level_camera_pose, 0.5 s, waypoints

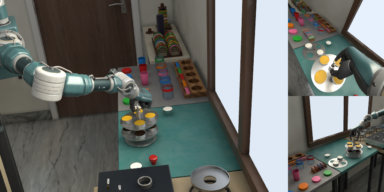R -91 781 1421, -19 94 28, 83 0 56, 20, tips 15 23 124, 15 72 126, 6 44 74, -10 40 66, -21 40 59. Base. Camera 1745, -4 46 89, 100 9 0
R477695605481594528583500556020t500500500i500500500m500500500r500500500l500500500 B500500500

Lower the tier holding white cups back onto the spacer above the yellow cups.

R478686615484596525584499555020r500499500
